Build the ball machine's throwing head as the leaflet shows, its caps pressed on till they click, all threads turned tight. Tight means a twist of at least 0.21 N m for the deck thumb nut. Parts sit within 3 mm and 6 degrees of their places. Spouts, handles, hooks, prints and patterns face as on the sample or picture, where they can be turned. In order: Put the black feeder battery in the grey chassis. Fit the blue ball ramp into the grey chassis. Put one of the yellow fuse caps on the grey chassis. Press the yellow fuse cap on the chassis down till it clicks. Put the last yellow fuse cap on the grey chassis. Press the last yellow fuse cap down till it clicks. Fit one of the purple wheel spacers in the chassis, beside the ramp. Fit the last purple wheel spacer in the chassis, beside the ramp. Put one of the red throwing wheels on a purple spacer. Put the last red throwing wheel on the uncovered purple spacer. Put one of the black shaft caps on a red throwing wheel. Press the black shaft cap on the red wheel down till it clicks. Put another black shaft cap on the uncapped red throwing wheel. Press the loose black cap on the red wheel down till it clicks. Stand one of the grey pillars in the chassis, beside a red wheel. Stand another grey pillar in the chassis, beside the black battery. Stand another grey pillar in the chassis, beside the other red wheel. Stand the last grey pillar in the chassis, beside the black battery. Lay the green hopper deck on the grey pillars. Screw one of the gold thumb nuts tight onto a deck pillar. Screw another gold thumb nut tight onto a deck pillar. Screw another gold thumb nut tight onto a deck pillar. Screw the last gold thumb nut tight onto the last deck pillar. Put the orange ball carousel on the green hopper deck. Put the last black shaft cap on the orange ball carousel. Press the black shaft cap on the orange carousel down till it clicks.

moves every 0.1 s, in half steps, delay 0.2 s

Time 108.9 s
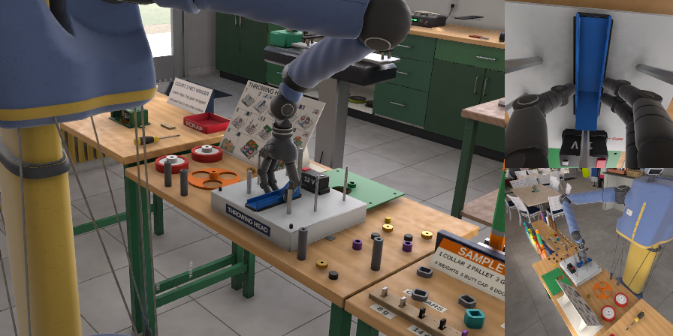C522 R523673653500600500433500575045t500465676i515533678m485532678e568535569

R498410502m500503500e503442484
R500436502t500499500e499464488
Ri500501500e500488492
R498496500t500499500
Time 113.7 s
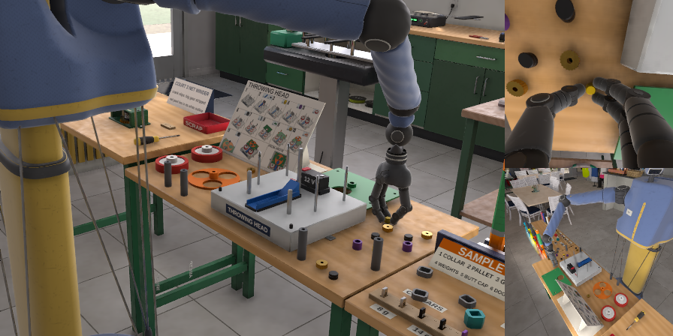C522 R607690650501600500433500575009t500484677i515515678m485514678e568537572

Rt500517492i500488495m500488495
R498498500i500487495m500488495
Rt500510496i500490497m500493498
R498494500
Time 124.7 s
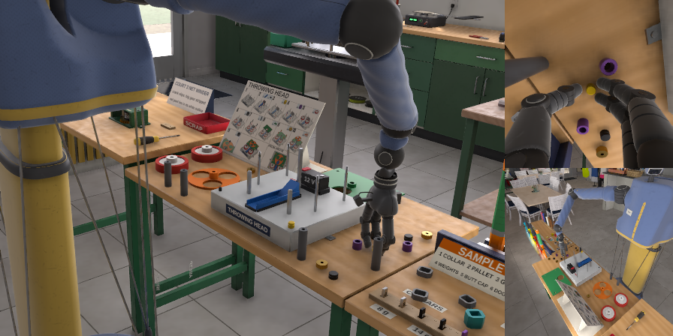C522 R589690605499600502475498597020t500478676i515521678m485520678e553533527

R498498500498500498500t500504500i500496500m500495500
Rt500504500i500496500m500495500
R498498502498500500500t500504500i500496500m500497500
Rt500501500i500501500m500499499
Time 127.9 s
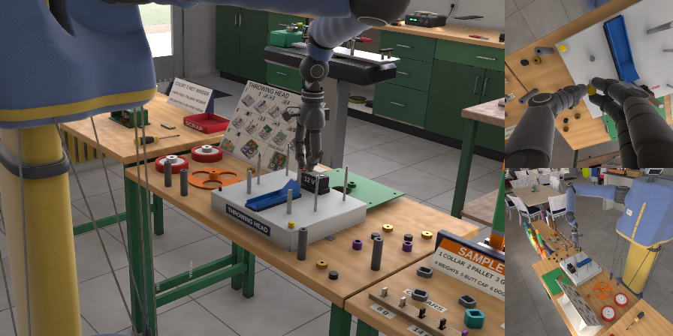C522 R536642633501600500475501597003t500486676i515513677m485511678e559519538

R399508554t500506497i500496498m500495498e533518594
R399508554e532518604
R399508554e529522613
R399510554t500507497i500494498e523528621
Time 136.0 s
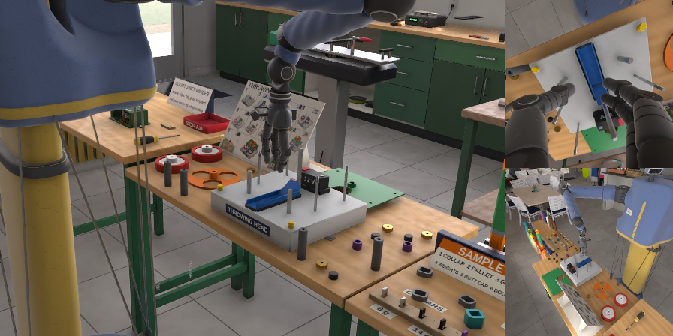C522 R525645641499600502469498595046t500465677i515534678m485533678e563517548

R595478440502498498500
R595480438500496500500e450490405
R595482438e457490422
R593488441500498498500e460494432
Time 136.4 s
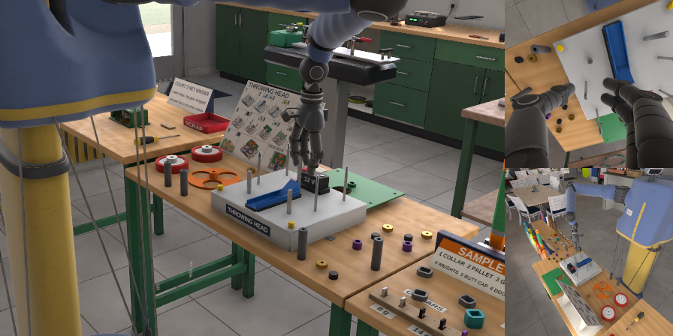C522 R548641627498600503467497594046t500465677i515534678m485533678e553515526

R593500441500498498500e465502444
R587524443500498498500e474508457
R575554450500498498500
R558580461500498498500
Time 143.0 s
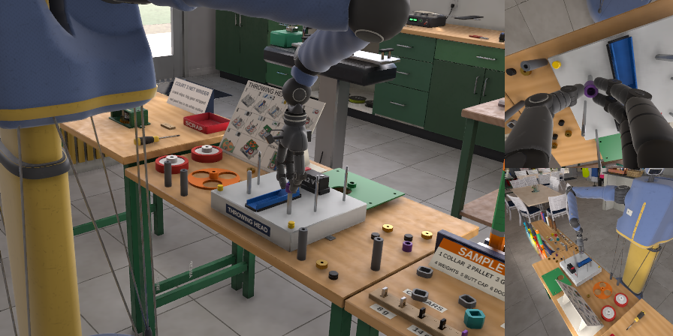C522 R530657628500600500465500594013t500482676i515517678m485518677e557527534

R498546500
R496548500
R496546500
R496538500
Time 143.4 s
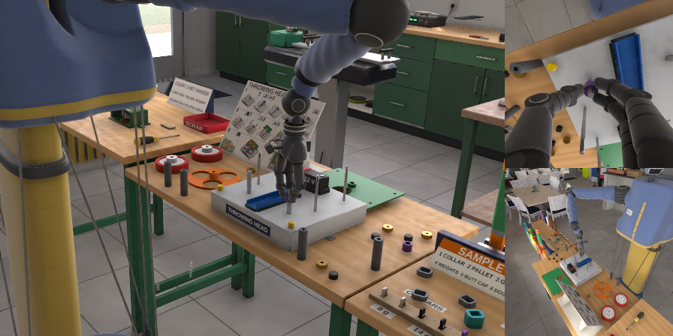C522 R530668628499600500465500594013t500482676i515517678m485518677e558531537

R498526500
R498510500
hold
hold
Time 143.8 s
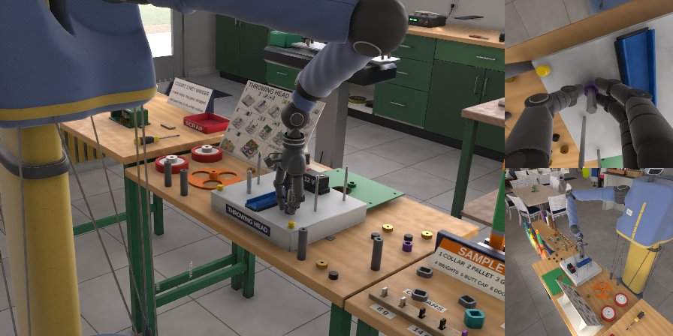C522 R530674628499600500465500594013t500482676i515517677m485518677e558534538

hold
Rt500504499i500497499m500497499
Rt500499500i500499500m500499500
Rt500498500i500501500m500502500
Rt500497500i500503500m500503500
Rt500497500i500504500m500504500
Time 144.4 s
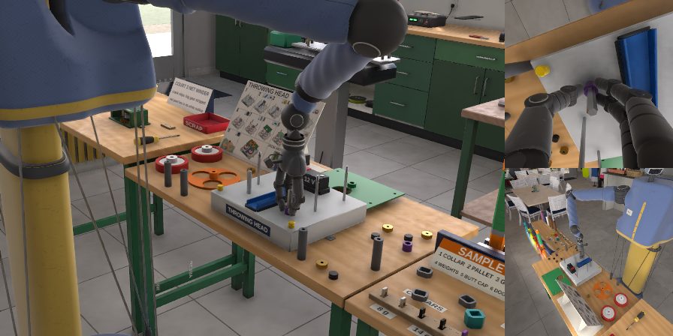C522 R530674628499600500465500594015t500480676i515518678m485518677e558534538

Rt500492500i500509500m500509500
R496496502t500487500i500513500m500513500
Rm500511500
Rm500507501
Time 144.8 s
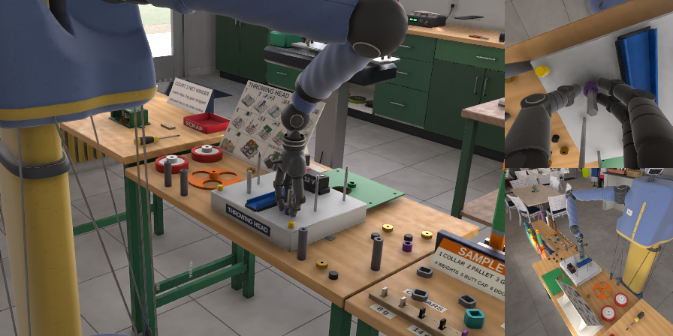C522 R530674628499600500465500594032t500472676i515526678m485527677e558534538

R498498500
hold
hold
R498486500
R498466500
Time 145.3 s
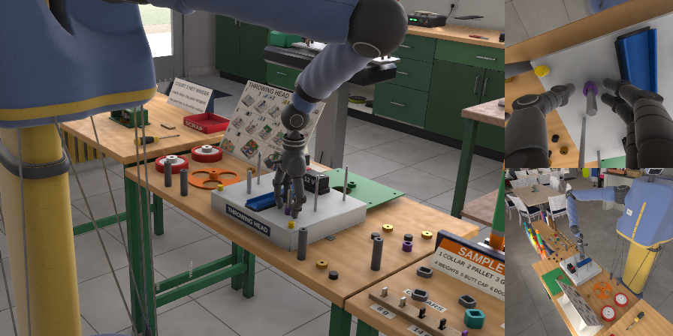C522 R530674628499600500465500594045t500466676i515533678m485534678e558534538

R498440502e495472488
R498416504e497454482
R502398504
R504390504
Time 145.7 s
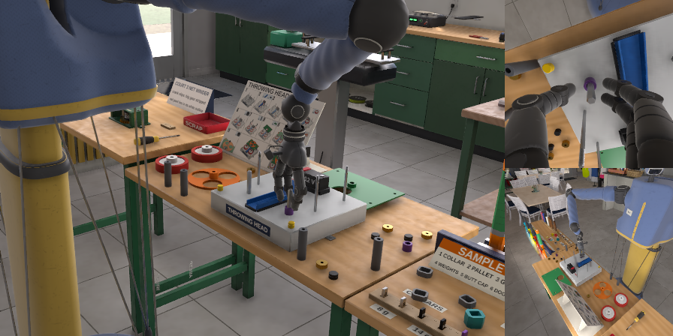C522 R530663629500600500465500594045t500466676i515533678m485534678e558528536

R508388508498502500500
R517388509
R529396516498502500500
R545404521498504500500
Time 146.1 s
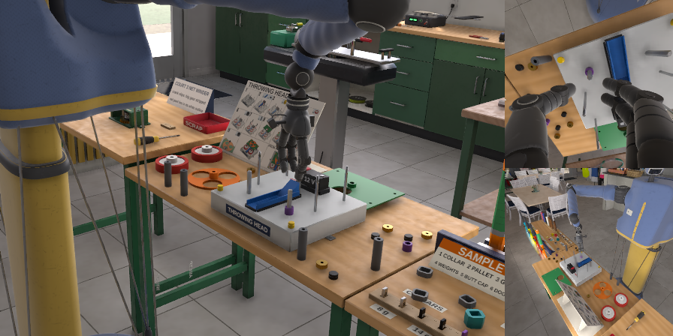C522 R533638630500600500466500594045t500466676i515533678m485534678e556519531

R564430528498508500500e505444510
R584466533498508500500e511446523
R594504533498508500500e514472527
R592536527500510500500
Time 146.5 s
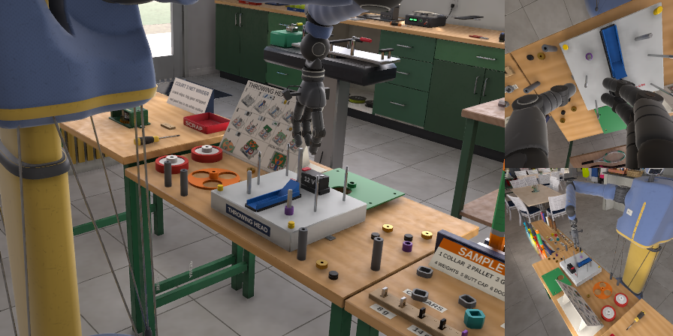C522 R548627636500600500470500595045t500466676i515533678m485534678e557508533

R589554515500510498500
R585560507500510498500
R584564497500510498500
R582566489502508498500e503526510
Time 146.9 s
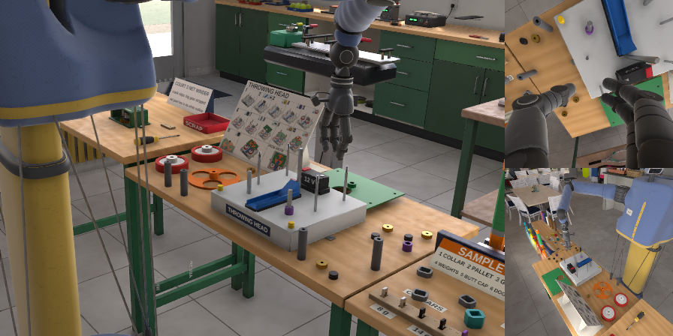C522 R565637638499600499476501597045t500466676i515533678m485534678e560511539

R579564479502508498500e500534500
R574560470500508496500
R572558462500510496500
R567564452500510498500
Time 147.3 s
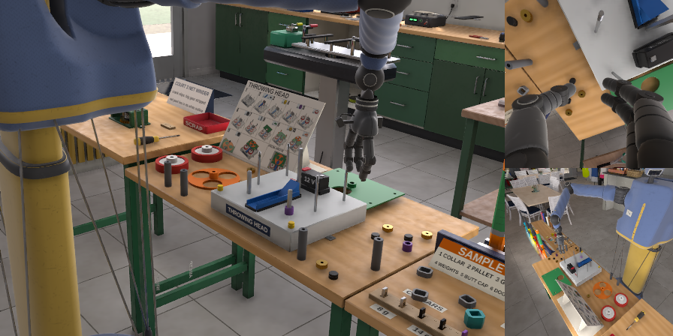C522 R584652634499600499483501599045t500466676i515533678m485534678e560517540

R567562444502508498500
R564560436502508498500
R560560434500508496500e493522488
R556558435500508496500e496520494
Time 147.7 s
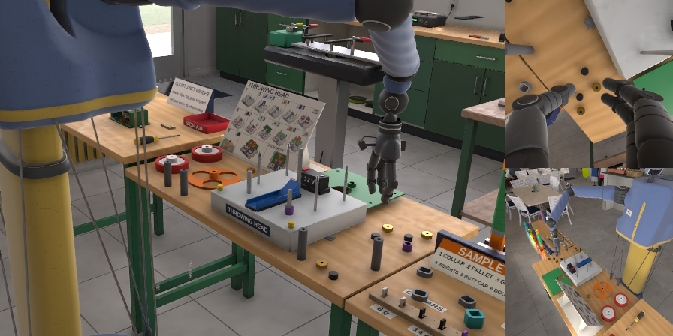C522 R597664624499600500489500599045t500466676i515533678m485534678e559523538

R550556435500508498500
R543550443500506498500
R530542456500504498500
R515532477
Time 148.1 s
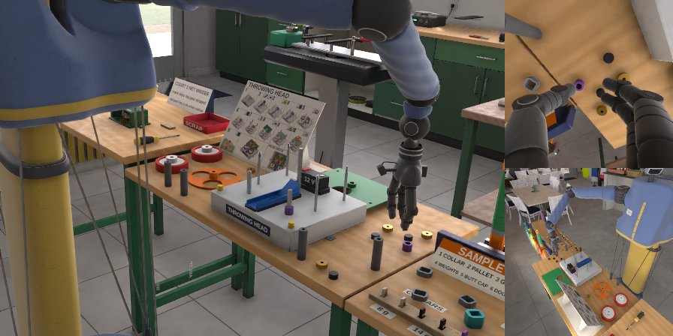C522 R609677610499600499494500600045t500466676i515533678m485534678e558527537

R504522492500502498500
R498508500
hold
hold
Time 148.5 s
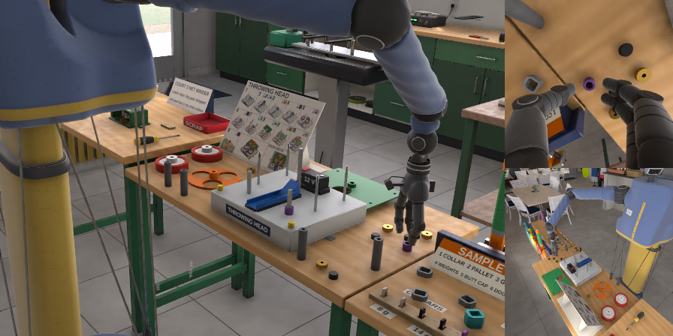C522 R611682608500600500496500600045t500466676i515533678m485534678e558530537

hold
R500512500t500502500i500498500m500497500
R500526498t500510500i500490500m500489500
R500532498t500511500i500489500m500488500
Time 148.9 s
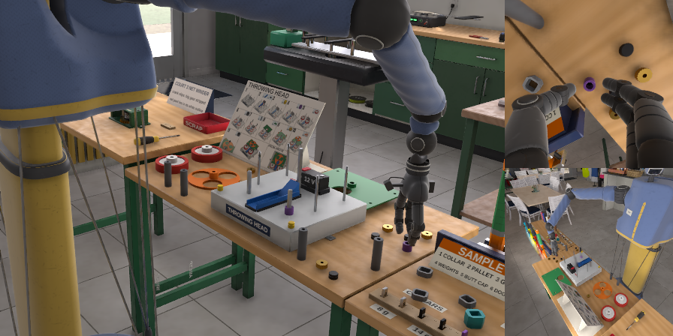C522 R611683608500600500496500600045t500466676i515533678m485533678e558530538

R500526500t500511500i500489500m500488500e505514518
R498516500t500502500i500498500m500497500e503508512
R498504500t500511496i500491497m500491497e500506506
R496500498t500501500i500499500m500499500e500506504
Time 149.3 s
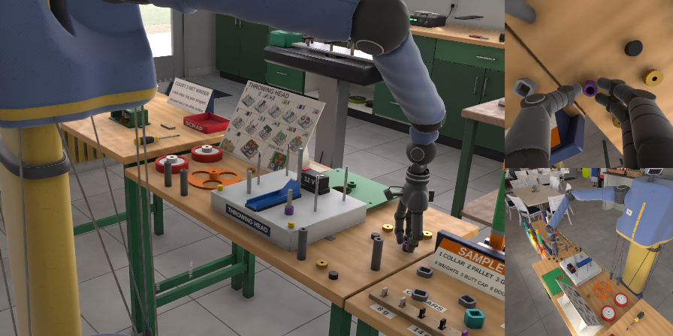C522 R611689608500600500495500600021t500478676i515522678m485521678e559533540

Rt500510497i500492498m500491497e500506504
Rt500518492i500485495m500485494
Rt500525488i500480492m500480492
Rt500521490i500483493m500484493
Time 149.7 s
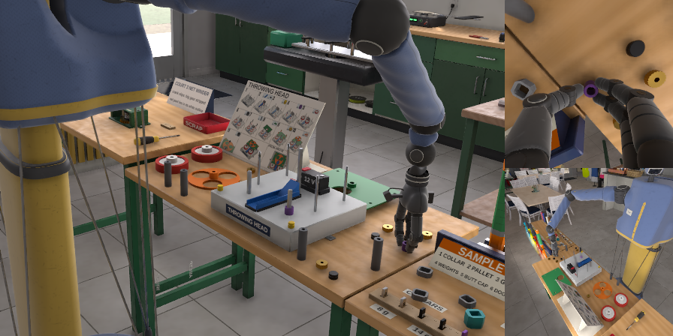C522 R611689607500600500496500600013t500482675i515519677m485516677e559533540

Rt500519491m500484494
Rt500518492i500484494m500486495
Rt500517493i500485494
R498492500t500516494i500486495m500487496
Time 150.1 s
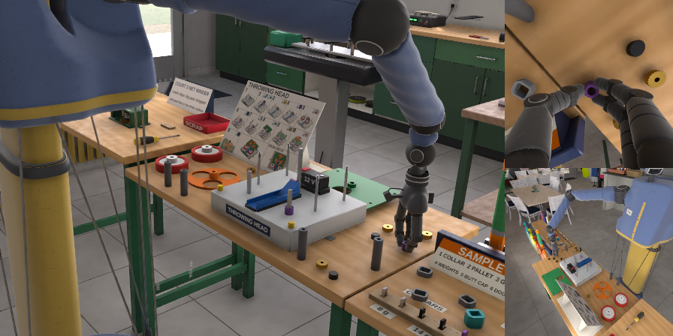C522 R611689608500600500496500600012t500483674i515518677m485516677e559533540

R498476500t500515494m500488496
R496454502i500487496
R494426502t500514494i500488496m500489496e495470480
R488404505t500512495i500489496m500490496e493460474
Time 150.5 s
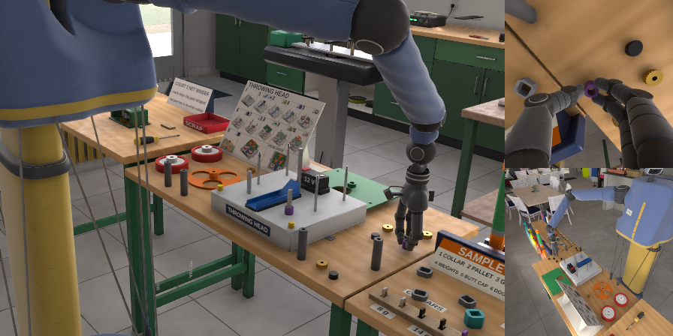C522 R611685607500600500496500600012t500483675i515518677m485516677e558531538

R484392507500500500500m500491496e488456469
R479390511500498500500t500511496i500490496m500491497e488460471
R469394516t500510496m500492497e486468471
R457398522500496502500e491470477
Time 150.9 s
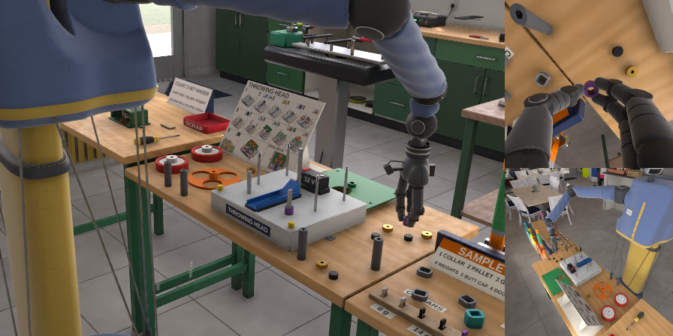C522 R608662609501600500495500600012t500482675i515518677m485516677e555522530

R442408529500494502500i500491497e493472480
R428424536500494502500e491478486
R412446541498494502500t500510496e498488496
R404466546498492502500m500493497e502496508
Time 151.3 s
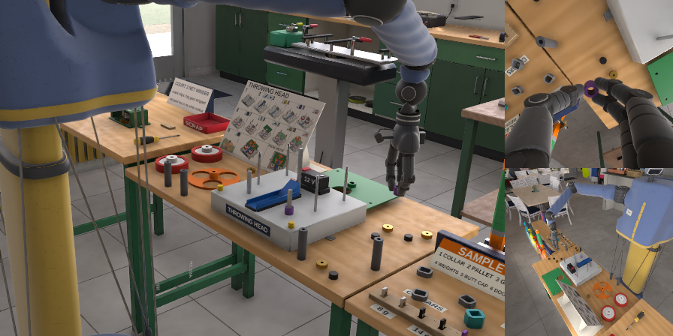C522 R596645615501600501491499600013t500482675i515518677m485516677e552516524

R401482550500492502500e507498510
R399490550500492502500
R397492550500492502500
R397496550500492502500
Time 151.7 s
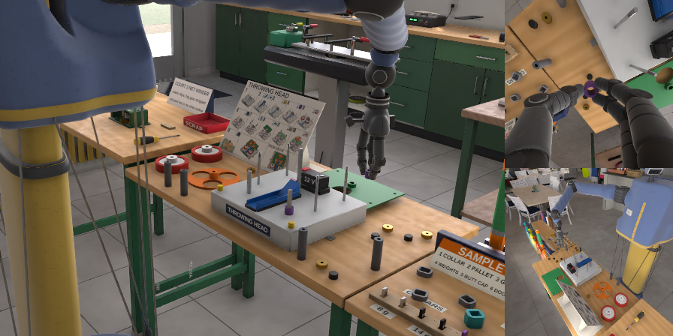C522 R575641625501600500486500599013t500482675i515518677m485516677e553515526

R399492552500492502500
R399494550500492502500
R397494548500492502500e523498549
R399494548500492500500e525494557
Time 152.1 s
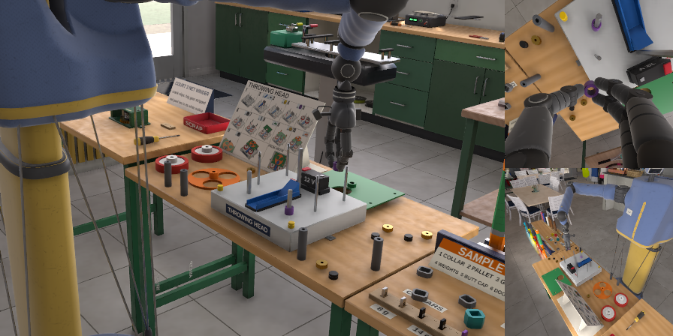C522 R557641634501600500481500598013t500482675i515518677m485516677e557516533

R399492550500492500500e526496563
R399494550500492502500
R397494550500492502500
R399496548500492502500
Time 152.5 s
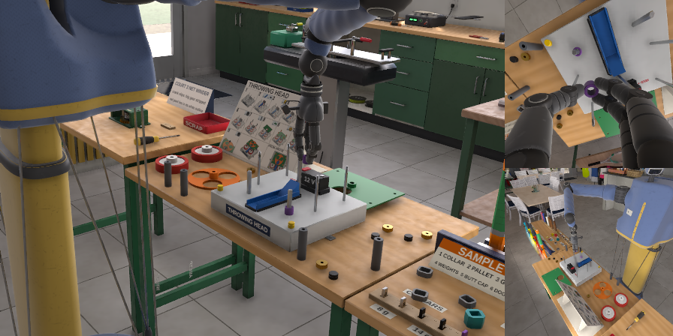C522 R534640646501600500474500597013t500482675i515518677m485516677e563515548

R401498548500492502500e525506589
R399502550500490502500
R401514550500492500500
R406528543500492500500
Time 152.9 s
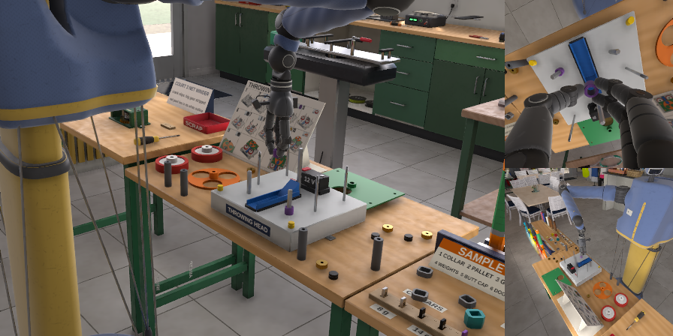C522 R514640656501600500468500595013t500482675i515518677m485516677e569517569

R432542532
R455550519502496502500e498544540
R476544507
R490532501
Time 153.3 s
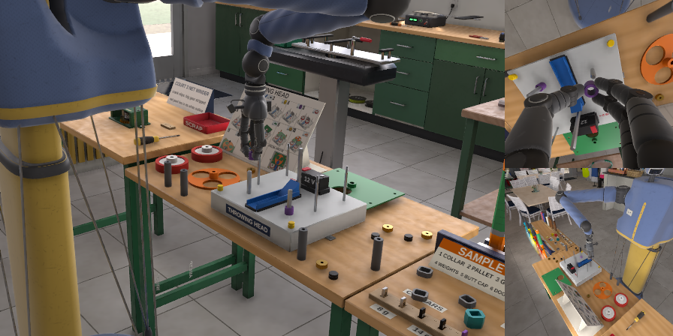C522 R502648662501600500465500594013t500482675i515518677m485516677e571526589

R496514500500500500500
hold
hold
R498498502
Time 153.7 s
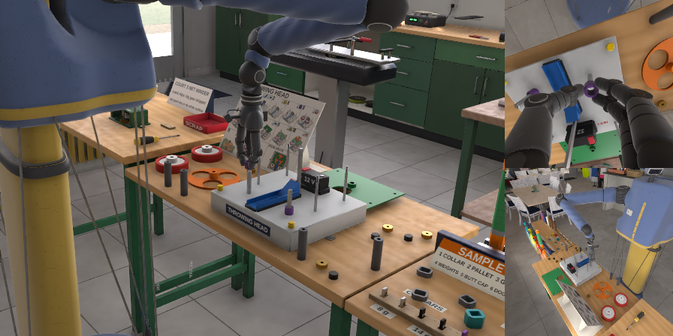C522 R501653662500600500465500594013t500482675i515518677m485516677e571529590

hold
R498500500
R498502500
R498506500
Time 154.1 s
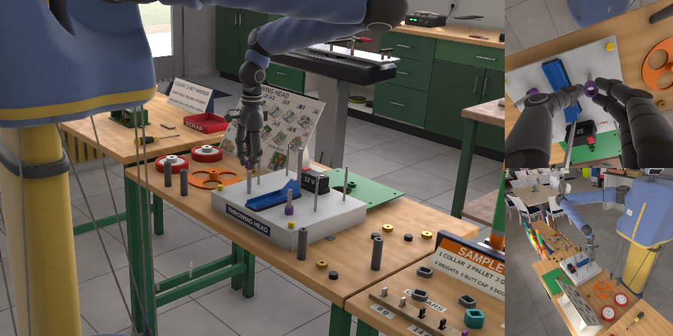C522 R501653662500600500465500594013t500482675i515518677m485516677e571529590

R498506500
R498508500i500490496m500493498
R498508500
R496508500
